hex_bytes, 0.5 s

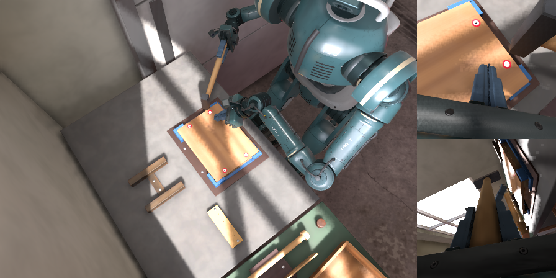R -5 1068 801, -30 1 -95, 18 98 -4, 29. L -19 1107 557, -68 73 12, 16 -1 99, 1. Base. Camera 1185, -5 92 39, 100 5 0

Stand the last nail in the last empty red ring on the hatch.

8048587FC80C7FF808FFF7EC9A09C978384F8BEFFF800800800
